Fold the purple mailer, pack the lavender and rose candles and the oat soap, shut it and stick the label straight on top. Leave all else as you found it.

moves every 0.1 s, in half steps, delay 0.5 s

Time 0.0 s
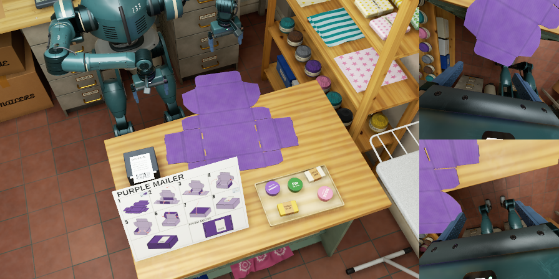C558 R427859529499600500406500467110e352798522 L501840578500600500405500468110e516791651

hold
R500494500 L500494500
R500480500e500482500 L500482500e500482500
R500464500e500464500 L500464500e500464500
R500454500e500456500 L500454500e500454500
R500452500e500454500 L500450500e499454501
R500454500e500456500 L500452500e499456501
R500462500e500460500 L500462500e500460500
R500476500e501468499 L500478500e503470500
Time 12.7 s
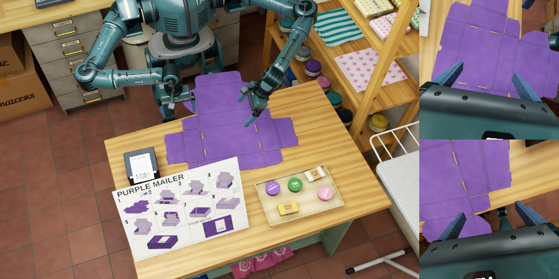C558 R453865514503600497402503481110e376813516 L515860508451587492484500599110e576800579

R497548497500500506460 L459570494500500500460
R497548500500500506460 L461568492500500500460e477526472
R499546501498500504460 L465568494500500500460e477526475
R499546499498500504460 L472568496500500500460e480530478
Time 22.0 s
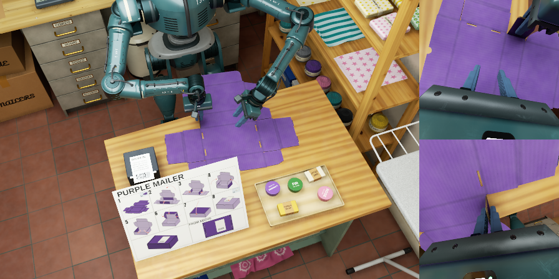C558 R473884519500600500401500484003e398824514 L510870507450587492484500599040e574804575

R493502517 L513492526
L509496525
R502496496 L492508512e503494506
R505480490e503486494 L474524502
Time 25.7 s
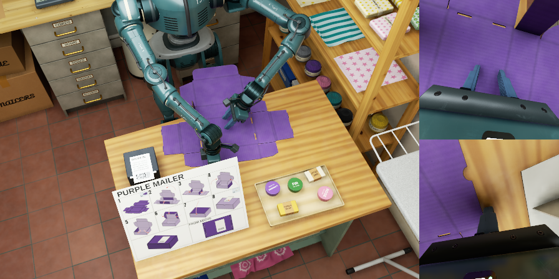C558 R489892465502600492514492401000e436822521 L499889516450586492485500599041e572812573

R501478507e485484489
R499470511e477478486
R498466518
R497466524
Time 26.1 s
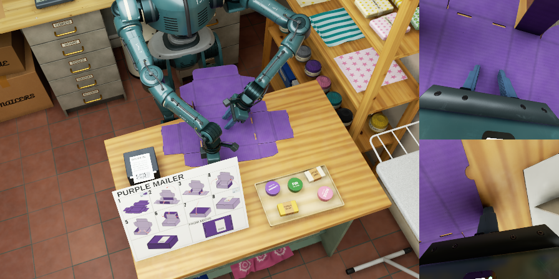C558 R488892466501600492513491401000e433823519 L499889516450586492485500599041e572813573

R500470524 L500526497500500497500
R506488497
R509510468
R508532464
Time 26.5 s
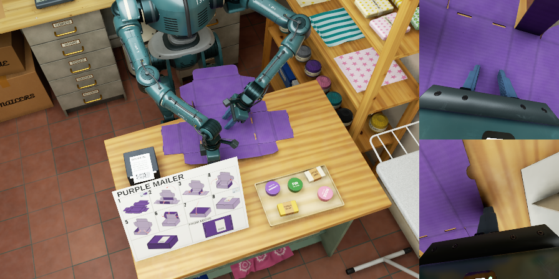C558 R488887467501600492513491401000e430820517 L499889516450586493486500599041e572813573

R503548476
R501548489
R500538497
R500524508
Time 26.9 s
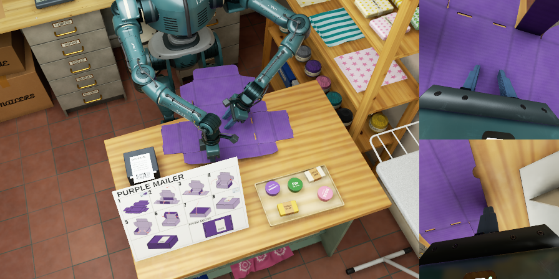C558 R488882468501600492514492401000e426817516 L499889516450586493486500599041e571813573

R498514515
R498514515
R498516510
R498512507
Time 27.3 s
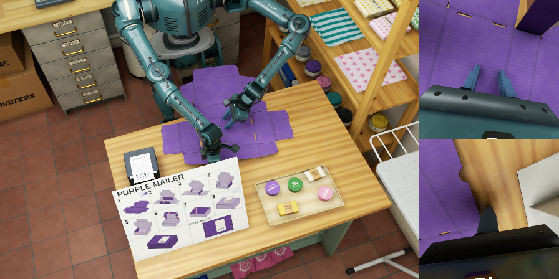C558 R489891464501600493514493401000e439821522 L499889516450586493486500599041e571813573

R498506507
R500500506
R500492503
R500482503
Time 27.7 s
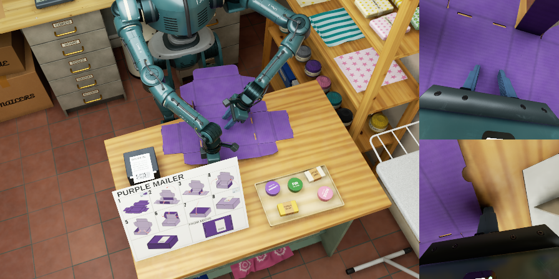C558 R488892465502600491514491401000e433823519 L499889516450586493486500599041e571813573

R500476506
R500474508
R499472511e479478486
R501472516
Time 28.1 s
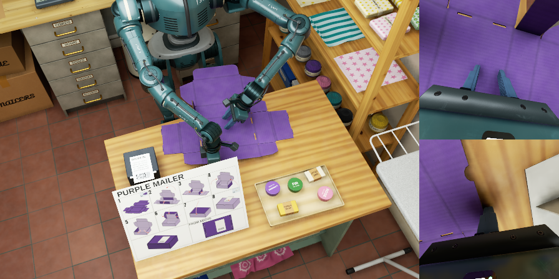C558 R488891466501600492514492401000e432823519 L499889516450586493486500599041e571813573

R499472520
R499476523
R499480523
R499486525
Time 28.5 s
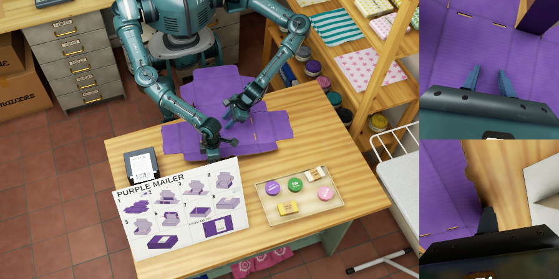C558 R488886468501600492514492401000e429821517 L499889516450586493486500599041e571813573

R499490525
R499498525
R499506525
R497512530
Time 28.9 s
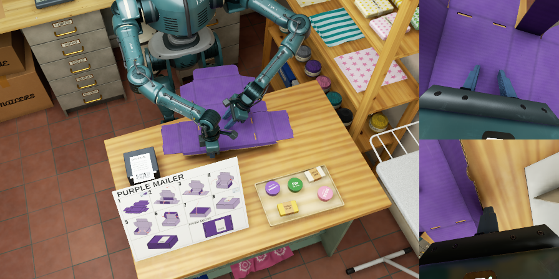C558 R487880473501600492514492401000e423817514 L499889516450586493486500599041e571813573

R497518532
R497520532
R497518535
R495520534
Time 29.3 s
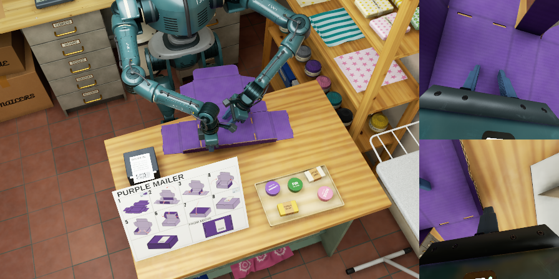C558 R486877478501600492513492401000e418815513 L499889516450586493486500599041e571813573

R497524532
R497532530e490508501
R499536525
R497540521506500500500
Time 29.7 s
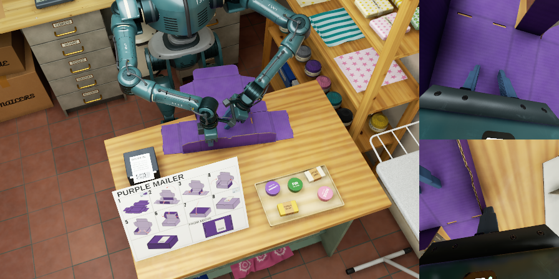C558 R486879485501600492514492401000e414816513 L499889516450586493486500599041e571813573

R498536515508498500537
R495492512
R492444510503494506500 L503518497500500500460
R486424521491478514500 L513486496e507482505
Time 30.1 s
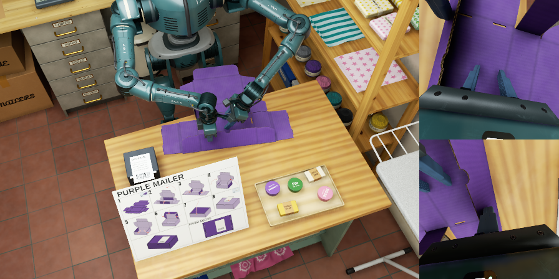C558 R485882492501600492514492401000e411818512 L499889516450586493486500599041e571813573

R480436523475464523500e503444494 L523446498
R479460527469458525500 L524410500
R481474530467456527500 L527406500499500499500
R481488530467456527500 L539422486499500493500
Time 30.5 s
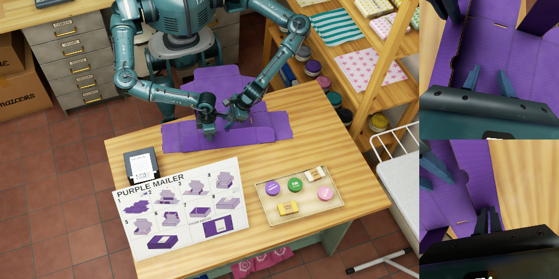C558 R484881494501600495514494401013e410818512 L499889516450586493486500599040e571812573

R483490529467458527500 L553436466498498489500
R483494529467458527500 L565464450497498484500
R484494530467458527500 L573490437494498478500
R486496532467458527500 L573502432494498476500
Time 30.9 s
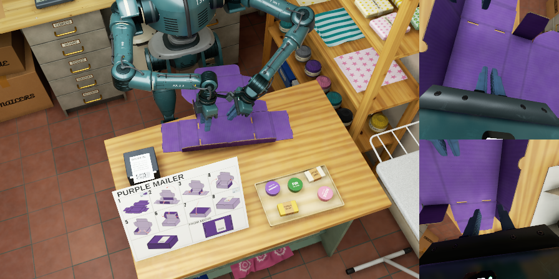C558 R479868500489596474542481411037e410807511 L504876516450586493486500599005e574805576

R486498532467458527500 L573504429494498476500e473490467
R488500532467458527500e550462517 L573504429494498476500e472490466
R488502532469458528500e562452524 L574504430494498476500e471496464
R487502533469458528500e562470524 L574502430494498476500e464500463
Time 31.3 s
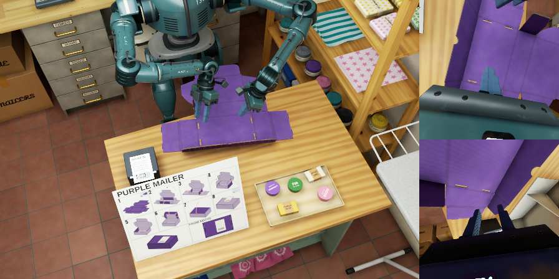C558 R475866506484583446573473437037e414802512 L516864508459591490485504599000e576799578

R487504533469458525500 L568502436493498477500e465502464
R488506535469458525500 L542502460495498486500
R491506532469460525500
R495504521481476515500
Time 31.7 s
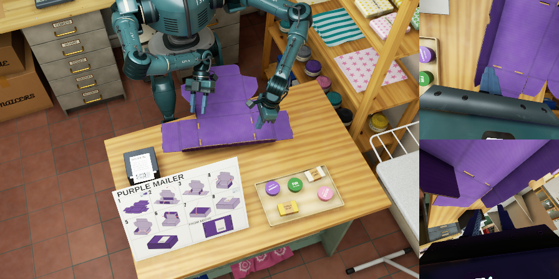C558 R472866513491563423593478471037e423796514 L532864493476596486485510598000e570797571

R498502507
L499502499
hold
hold
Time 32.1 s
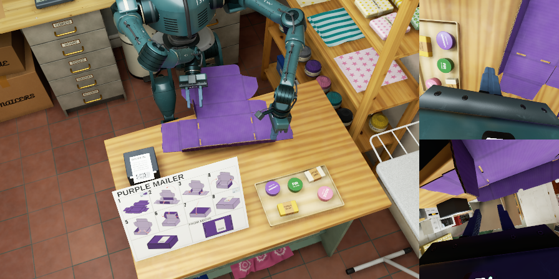C558 R469866521509542410600495507037e437792520 L544865482489598483485515598000e564797564

hold
R500500503
hold
hold
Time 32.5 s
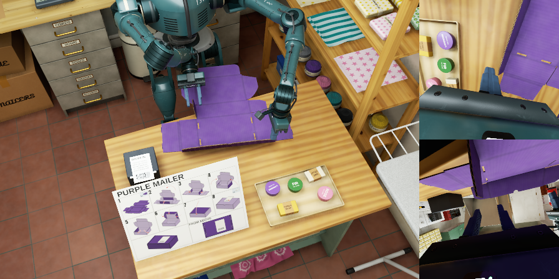C558 R469867522513537408599499514037e442793523 L544865482489598482485516598000e564798564

hold
R501522504
R503542506499502501500
R503546506499504501500
R503538506
R501532504
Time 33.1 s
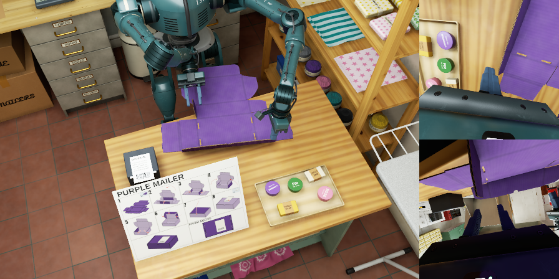C558 R469866523513538408599499514037e442793523 L544865482489598482485516598000e564798564

R500526503501502501463
R501516501
hold
hold
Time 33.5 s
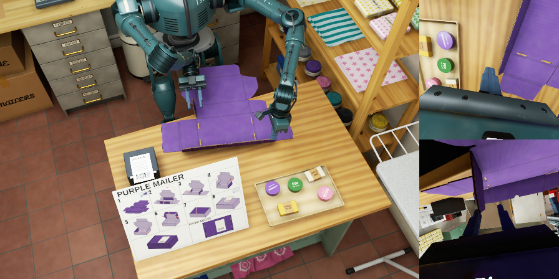C558 R469873524511537408599500512037e445800524 L544865482489598482485516598000e564798564

hold
hold
hold
hold
